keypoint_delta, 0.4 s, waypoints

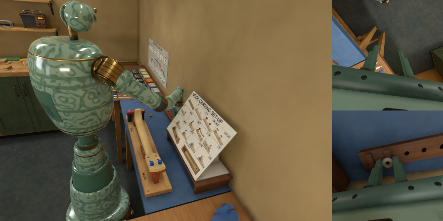R 135 739 1129, 1 100 -1, -35 1 94, 23. L -512 579 1313, -1 100 0, -92 0 40, 37. Base. Camera 1656, 4 51 86, 100 -8 0

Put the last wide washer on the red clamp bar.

R440423495496499524504499476 L500500500 B500500500
